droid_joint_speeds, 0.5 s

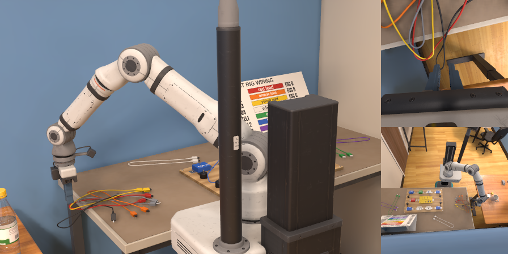R joints -40 48 86 0 46 -46, 531 394 869, 0 -1 -100, -100 6 0, 16. Torso joints 514. Base. Camera -1044 737 1576, 85 -43 -29, -46 -89 -3

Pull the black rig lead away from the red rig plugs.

[-0.03, 0.25, -0.15, 0.00, -0.11, 0.34, 0.85, 0.000, 0.000, 0.000, 0.000]
